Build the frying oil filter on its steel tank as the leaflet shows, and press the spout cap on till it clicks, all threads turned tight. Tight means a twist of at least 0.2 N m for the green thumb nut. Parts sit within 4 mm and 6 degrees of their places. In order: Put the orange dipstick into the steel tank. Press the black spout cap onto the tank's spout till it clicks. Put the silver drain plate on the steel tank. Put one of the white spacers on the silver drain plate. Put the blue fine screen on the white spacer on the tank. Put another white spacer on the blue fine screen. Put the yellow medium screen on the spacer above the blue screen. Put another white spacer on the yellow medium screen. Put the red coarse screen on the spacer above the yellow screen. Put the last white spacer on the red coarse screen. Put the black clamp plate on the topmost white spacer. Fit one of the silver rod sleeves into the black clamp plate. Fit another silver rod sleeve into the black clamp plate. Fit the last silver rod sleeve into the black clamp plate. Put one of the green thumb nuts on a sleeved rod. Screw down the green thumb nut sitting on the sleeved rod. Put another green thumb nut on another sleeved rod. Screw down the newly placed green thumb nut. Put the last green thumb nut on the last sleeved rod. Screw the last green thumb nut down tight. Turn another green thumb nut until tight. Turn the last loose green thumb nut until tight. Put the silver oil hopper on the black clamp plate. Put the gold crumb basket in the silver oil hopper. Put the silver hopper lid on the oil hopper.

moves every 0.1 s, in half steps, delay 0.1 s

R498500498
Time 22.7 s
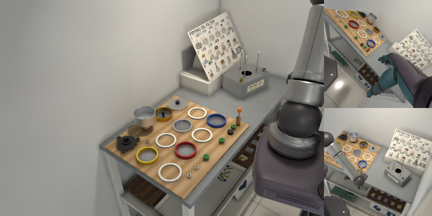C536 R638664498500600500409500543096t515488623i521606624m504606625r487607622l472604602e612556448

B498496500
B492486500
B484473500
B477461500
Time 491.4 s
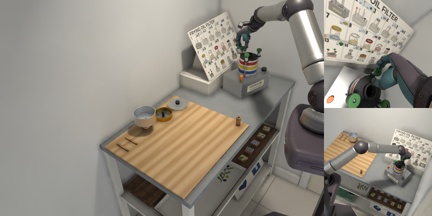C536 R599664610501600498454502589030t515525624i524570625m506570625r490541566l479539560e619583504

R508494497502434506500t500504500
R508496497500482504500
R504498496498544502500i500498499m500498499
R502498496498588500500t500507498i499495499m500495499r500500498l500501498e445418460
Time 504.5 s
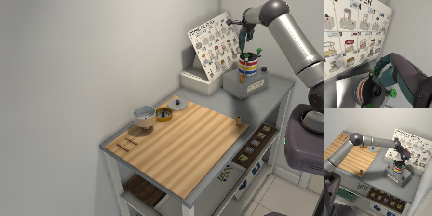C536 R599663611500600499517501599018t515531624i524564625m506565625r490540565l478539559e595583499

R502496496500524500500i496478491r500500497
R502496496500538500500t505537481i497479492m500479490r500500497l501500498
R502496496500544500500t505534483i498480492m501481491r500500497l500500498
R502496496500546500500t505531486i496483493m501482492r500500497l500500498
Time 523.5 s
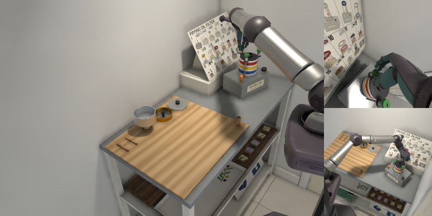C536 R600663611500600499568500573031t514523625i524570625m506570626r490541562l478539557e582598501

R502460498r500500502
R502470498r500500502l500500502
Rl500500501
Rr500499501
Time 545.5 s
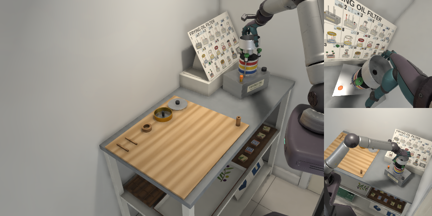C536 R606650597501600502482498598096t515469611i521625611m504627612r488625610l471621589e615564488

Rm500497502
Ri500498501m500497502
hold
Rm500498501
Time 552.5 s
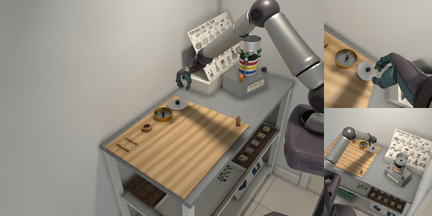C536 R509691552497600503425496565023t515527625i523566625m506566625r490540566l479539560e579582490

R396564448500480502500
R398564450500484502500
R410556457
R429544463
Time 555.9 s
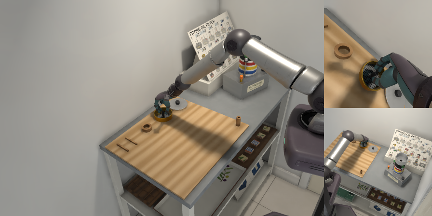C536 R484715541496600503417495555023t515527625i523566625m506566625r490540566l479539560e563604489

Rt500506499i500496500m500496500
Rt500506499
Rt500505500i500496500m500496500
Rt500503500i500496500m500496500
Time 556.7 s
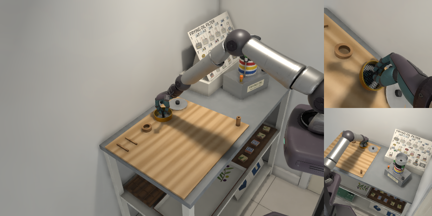C536 R484715541496600503417495555008t515534625i524557625m506558625r490540566l479539560e563604489

Rt500501500i500498500m500499500
Rt501511498i500498499m500497499r500500499l500500499
Rt502518495i499495498m500494497r500500497l500500497
hold
Rt501515495i498492497m499492496r500500497l501500497
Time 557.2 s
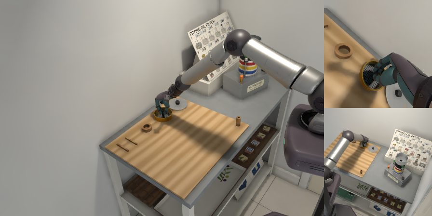C536 R484715541496600503417495555006t515536624i524557625m506557625r490540565l479539559e563604489

R502492500r500500497
R502486500r500500497l501501498
R502478500m500493497r500500497l500500498
R502474498
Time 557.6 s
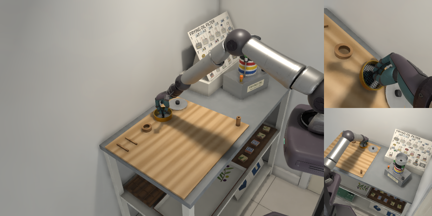C536 R484715541496600503417495555005t515536624i524556625m506556625r490540561l479540555e563603489

R502466498r500501497l500500498
R502460498t501517494i498491497m500492497l500501498
R500468500t502519493i498490496m499491496r500501498l500501498
R502482500t502521491i498489495m499490495r500501498
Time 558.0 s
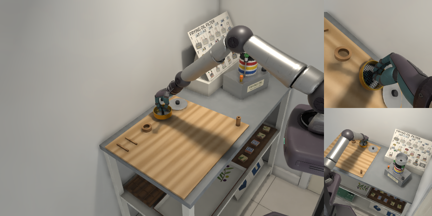C536 R484710541496600503417495555005t515536624i524556625m506556625r490541558l479540553e564600488

Rt502521492l500501499
Rr499501499l500501499
Ri497490496r499501499
hold
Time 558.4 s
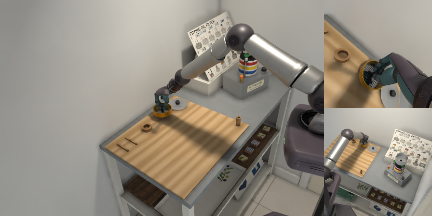C536 R484708541496600503417495555003t516538624i524555625m505556625r490542556l478542551e564598488

R510484503
R525460510500502500500
R548436522500504500500
R573422532500508500500
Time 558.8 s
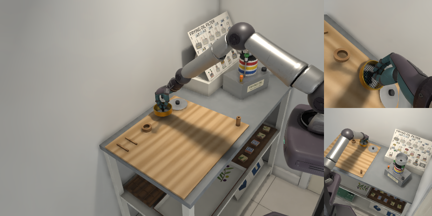C536 R485706541496600503417495555003t516538624i524556625m505556625r490542556l478542551e565596488

R591420541500512500500
R602422544500516500500
R604424548500518500500t501519492i498489496r500501500
R606426548500520500500
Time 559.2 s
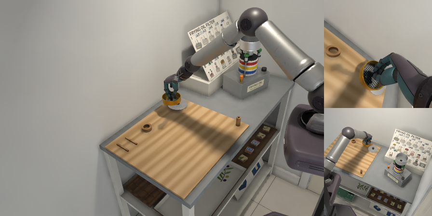C536 R499693548496600503420495560003t516538624i524556625m505556625r490542556l478542551e575584489

R606426548502522500500
R606426548502522500500
R606426548500522500500
R606426550500522498500
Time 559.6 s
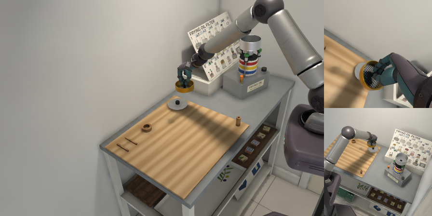C536 R517680556496600505429494570003t516538624i524555625m505556625r490543556l478542551e586573487

R606426550500522498500
R606426548502522498500
R606426546502522500500
R606426548502524500500
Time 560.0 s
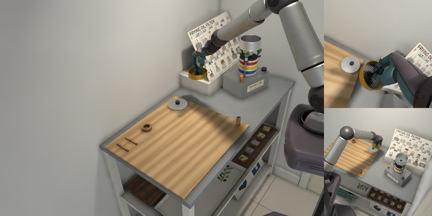C536 R535668565497600505438494579003t516538624i524555625m505556625r490543556l478542551e595565483

R606426548500524500500
R606426548500522500500t500519493m500490495
R606426548500522498500
R606426548500522498500
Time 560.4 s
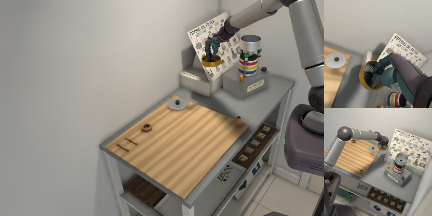C536 R555654574498600506451494587003t516538624i524555625m505556625r490543556l478542551e604559479

R606426548500522498500
R604426548502522500500
R606426548502522500500
R606426546502522500500
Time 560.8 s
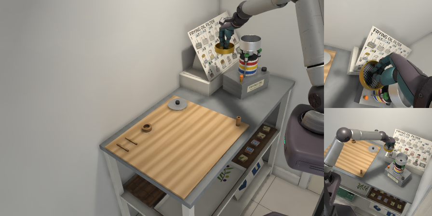C536 R573642583499600506463494593003t515537624i524555625m506556625r490543556l478542551e608556477

R608426546502522498500
R608430548500522498500
R608448550500520498500
R610476550500516500500
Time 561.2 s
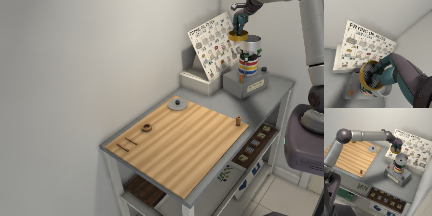C536 R590631591501600507474493596003t515537624i524555625m506556625r490543556l478542551e611556477

R595508541502512500500
R564540525
R533544511
R510532501
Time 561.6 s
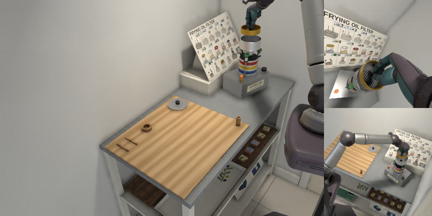C536 R607632599502600507482493598003t515537624i524555625m506556625r490543556l478542551e616560483

hold
hold
R502498496
hold
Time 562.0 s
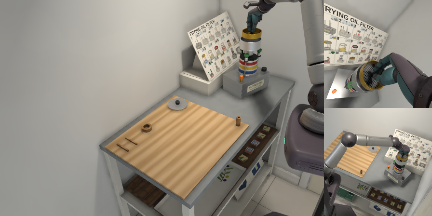C536 R607635599502600507482493598003t515537624i524555625m506556625r490543556l478542551e616560484

hold
hold
hold
Rt499519492i497489495
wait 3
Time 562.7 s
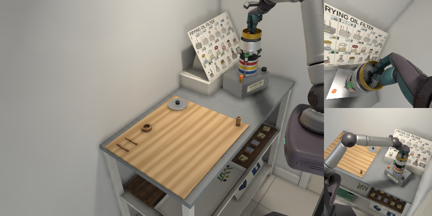C536 R607635599502600507482493598003t514537624i524554625m506556625r490543556l478542551e616560484

hold
R500496494
hold
hold
hold
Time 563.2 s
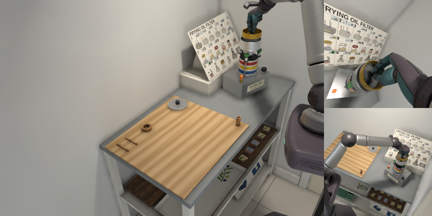C536 R607635599502600507482493598003t514537624i524554625m506556625r490543556l478542551e616560483

hold
Rt501520492i497490496
hold
hold
R500498496502500498500
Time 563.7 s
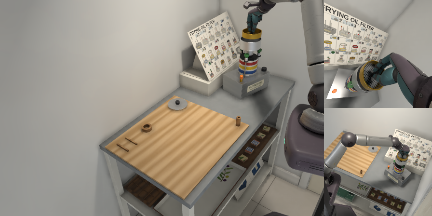C536 R607635599502600507482493598003t514537624i524555625m506556625r490543556l478542551e616560483

R498502496504500496500
R496508496
R498514496
R500518498500500498500
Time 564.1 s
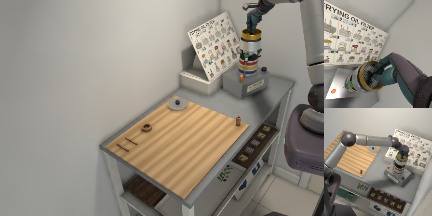C536 R607636599504600509482492598003t514537624i524555625m505556625r490543556l478542551e615560483

R502518498
R500514496
R500510496
hold
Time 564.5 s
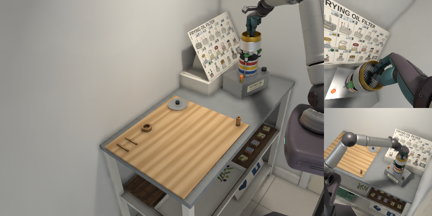C536 R607640599504600508482493598003t514537624i524555625m505556625r490543556l478542551e615561484

hold
R502498496
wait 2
Rt502519492m500489494
hold
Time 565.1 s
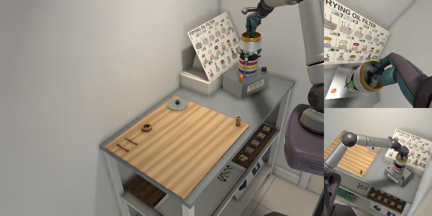C536 R607640599504600508482493598003t514537624i524555625m506556625r490543556l478542551e615561485

hold
R502516496
R502534496
R502546496
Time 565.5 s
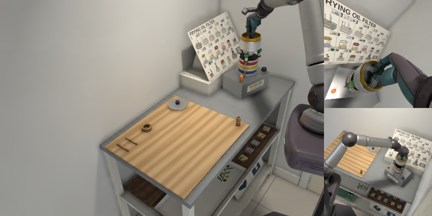C536 R607643599504600508482493598003t515537624i524555625m506556625r490543556l478542551e615562485

R500542498
R500534496
R502524496
R502510496
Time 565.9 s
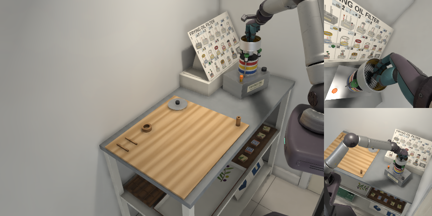C536 R607649599504600508482493598003t515537624i524555625m506556625r490543556l478542551e615563487

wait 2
Rt501515495i498492497m500492496
Rt500505499i499497499m500497499
Rt500499500i500501500m500501500
Rt500497500i500503500m500503500
Rt500495500i500505500m500505500
Rt500491500i500510500m500510500r500499502l501498502
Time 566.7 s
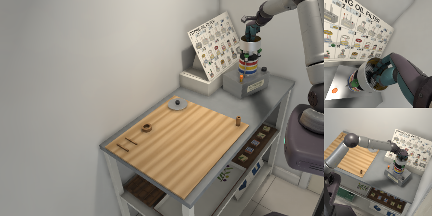C536 R607650599504600508482493598009t515534624i524558625m506559626r490543556l478542551e615564488

Rt500494500i500509500r500498506l501498505
Ri500505500m500504500r500499504l500499504
Rl500499502
Rr500500502l500500502
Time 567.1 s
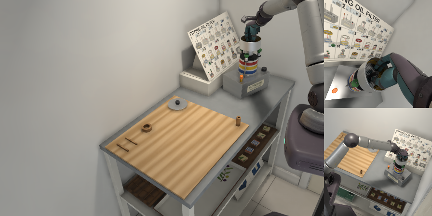C536 R607650599504600508482493598024t515527624i524567625m506567625r490541561l478539556e615564488

hold
Rr500500502
Rr500500502l500500502
Rr500500502
Rr500500502
Rl501500501
Rr500499501
R502482498t500494500i500506500m501506500r500499501
R500452496
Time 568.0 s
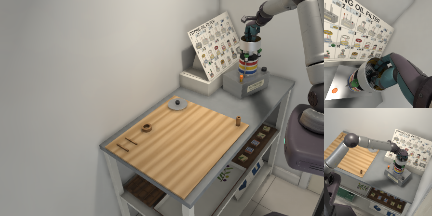C536 R607650599504600508482493598024t515527624i524567625m506567625r490541565l479539559e615564488

R485426491
R460414481500498500500m500501500
R430442471500494500500
R405486465498488502500
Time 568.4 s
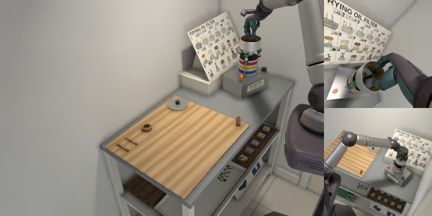C536 R604640598504600508482492598036t515522624i524573625m507572626r490540566l479539559e614561484

R393534460498484502500
R393562460498480502500
R393574460498478500500
R395578460498478500500
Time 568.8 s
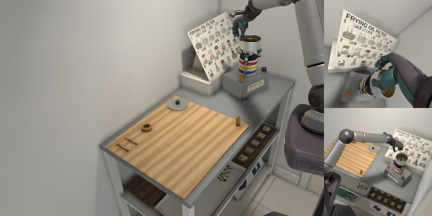C536 R587642592503600508474493596036t515521624i524573625m507572626r490540566l479539559e608559481

R395578460498478502500
R395578460498478502500
R397578460498480502500
R397578460498480502500
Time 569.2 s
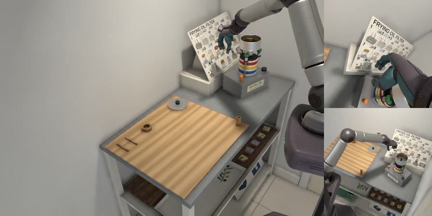C536 R568656586501600507461494592036t515521624i524573625m507572625r490540566l479539559e603563484

R395578460498478502500
R395578460498478502500
R395576462498478500500
R395578460498480500500
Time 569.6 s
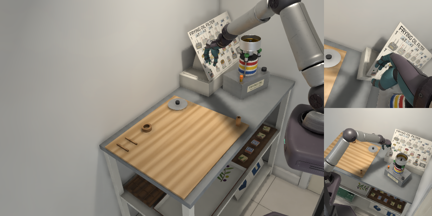C536 R550670580500600505450495586036t515521624i524573625m507572625r490540566l479539559e597569489

R395578460498478500500
R395578460498478502500
R397578462498478502500
R397578462498480502500
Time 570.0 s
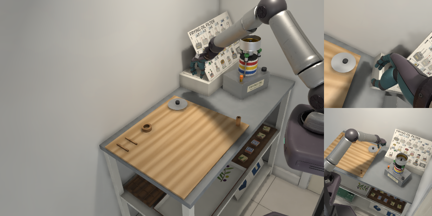C536 R529685573499600504438497578036t515521624i524573625m507572625r490540566l479539559e587581494

R397580462498480500500
R401584462498484500500
R413582467498488500500
R434576473500492502500
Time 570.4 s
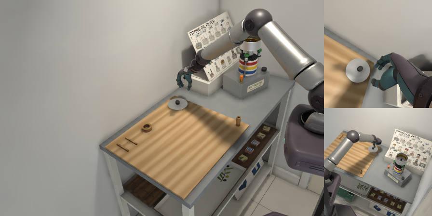C536 R513698567499600502430498571036t515521624i524573625m507572625r490540566l479539559e579591496

R459556483500496502500
R481532491
hold
hold
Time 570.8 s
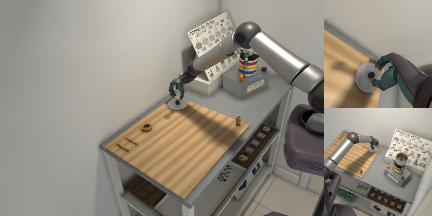C536 R504709564498600501428498569036t515521624i524573625m507572625r490540566l479539559e573601497

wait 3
R502498500
hold
hold
R502498500
hold
hold
R502520498
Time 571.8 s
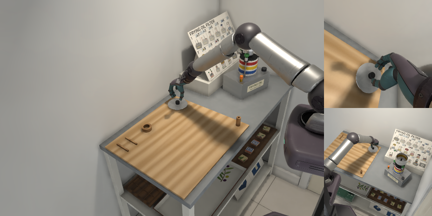C536 R504709564498600501428498569036t515521624i524573625m507572625r490540566l479539559e573601497

R502540498
R502548498
R502536498
R502518498
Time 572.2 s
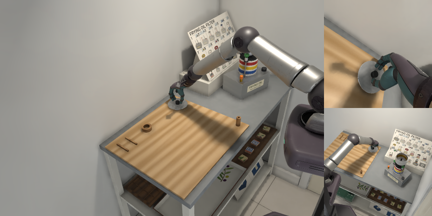C536 R504716564498600501428498569036t515521624i524573625m507572625r490540566l479539559e572605498

hold
hold
Rt500505500i500496500m500495500
hold
Rt500505500i500496500m500494500
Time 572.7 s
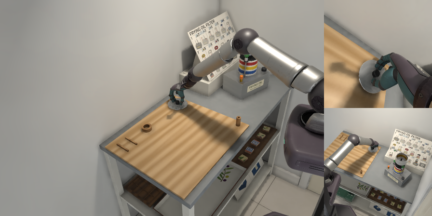C536 R504717564498600501428498569034t515522624i524572625m507571626r490540566l479539559e572607498

Rt500504500i500496500m500494500
Rt500504500i500496500m500494500
Rt500504500i500496500m500494500
Rt500499500i500496500m500499499
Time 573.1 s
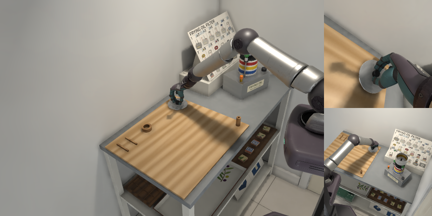C536 R504717564498600501428498569021t515528624i524565625m507563626r490540566l479539559e572607498

Ri500496500
Ri500496500
Ri500495500
Rt500505499i499499499m500498499
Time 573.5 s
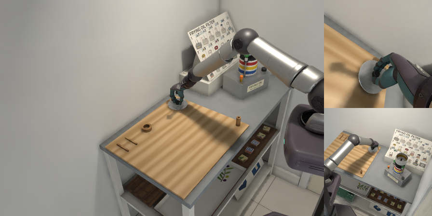C536 R504717564498600501428498569020t515527624i524562625m507563625r490540566l479539559e572607498

Rt501513497i499496498m499495498r500500498l500500498
Rt501513497r500500497
R502490500t501514496i499494498m500494498r500500497l501500497
R502482500t502515496i499493498m500492498r500500497
